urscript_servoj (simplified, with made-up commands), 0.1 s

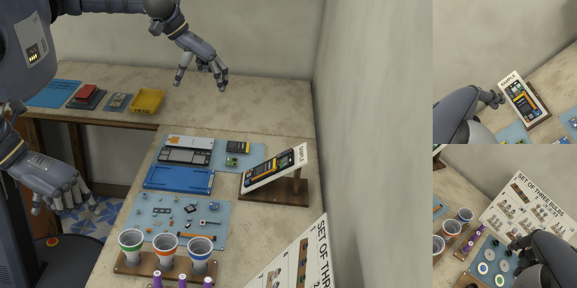R joints 8 136 -47 129 -17 0 136, 377 -457 1074, 7 -1 -100, 100 3 7, 72, tips 15 -12 123, 15 106 124, 6 44 74, -10 40 66, -21 39 60. L joints 87 17 -75 100 53 -97 76, 553 -9 1132, 0 0 -100, -100 0 0, 96, tips 15 12 123, 23 -106 124, 6 -106 125, -10 -40 66, -21 -39 60. Torso joints 761. Base. Camera 714 -1049 1644, -9 83 -55, 99 13 3
right: servoj([0.1444, 2.3823, -0.8138, 2.2474, -0.3041, -0.0059, 2.3653])
right: rq_move(64)
right: set_thumb([0.015, -0.012, 0.123])
right: set_index([0.015, 0.106, 0.124])
right: set_middle([0.006, 0.044, 0.074])
right: set_ring([-0.010, 0.040, 0.066])
right: set_little([-0.021, 0.039, 0.060])
left: servoj([1.5262, 0.2949, -1.3154, 1.7465, 0.9267, -1.6933, 1.3245])
left: rq_move(0)
left: set_thumb([0.015, 0.012, 0.123])
left: set_index([0.023, -0.106, 0.124])
left: set_middle([0.006, -0.106, 0.125])
left: set_ring([-0.010, -0.040, 0.066])
left: set_little([-0.021, -0.039, 0.060])
set_torso([0.761])
set_base([0.000, 0.000, 0.0000])

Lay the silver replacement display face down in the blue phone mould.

right: servoj([0.1648, 2.2970, -0.7989, 2.2480, -0.1665, -0.0944, 2.1451])
right: rq_move(65)
right: set_index([0.016, 0.106, 0.124])
right: set_ring([-0.011, 0.040, 0.066])
left: servoj([1.5278, 0.2942, -1.3145, 1.7457, 0.9280, -1.6947, 1.3240])
left: set_little([-0.022, -0.039, 0.061])
set_torso([0.760])
set_base([0.000, 0.000, -0.0003])
